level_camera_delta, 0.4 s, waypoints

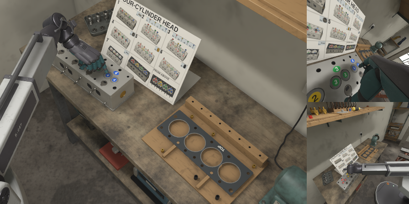R -234 1137 972, 5 99 -12, 94 -9 -33, 60, tips 15 -5 123, 18 101 120, 6 40 95, -9 31 78, -18 32 71. Base. Camera 1274, 0 81 58, 100 0 0

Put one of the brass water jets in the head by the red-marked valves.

R502499498500500500503t500496499i497501500m500496492r500500500l501501500 B500500500
